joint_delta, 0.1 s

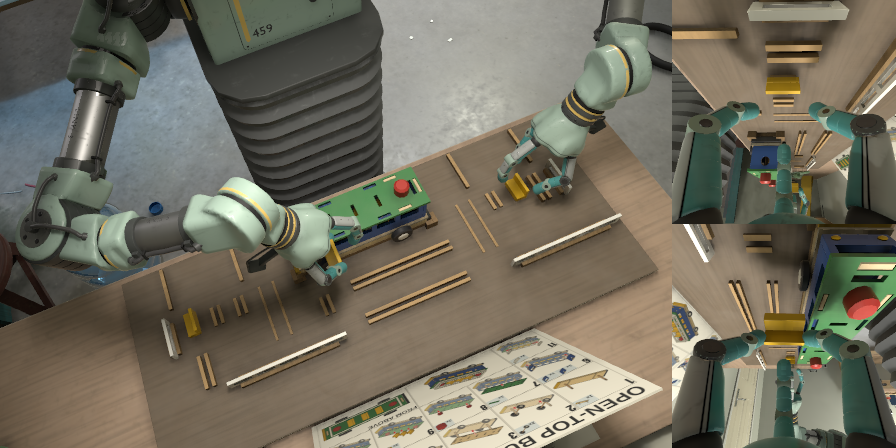R joints 69 39 -68 114 -119 91 74, 451 -61 157, 1 49 -87, -87 44 24, 41, tips 0 -32 147, 27 17 147, -20 11 144. L joints 76 70 -89 108 -98 76 39, 426 301 92, 0 -43 -90, 87 44 -21, 64, tips 0 40 146, 34 -20 146, -35 -20 146. Torso joints 434. Base. Camera 781 -132 914, -44 9 -89, 38 92 -9

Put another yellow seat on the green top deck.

R534435484584448553637482t500512496i487487494m506496497 Lt500500500i500500500m500500500 B500500500
